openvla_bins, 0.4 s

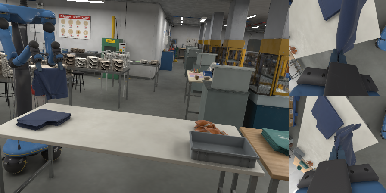R -881 -220 1908, 25 97 -6, -69 22 69, 7. L -752 -245 2044, 25 97 -6, -68 22 70, 8. Base. Camera 687, 8 -96 -25

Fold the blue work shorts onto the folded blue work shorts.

128 128 128 128 128 128 17 128 128 128 128 128 128 13 152 38 150
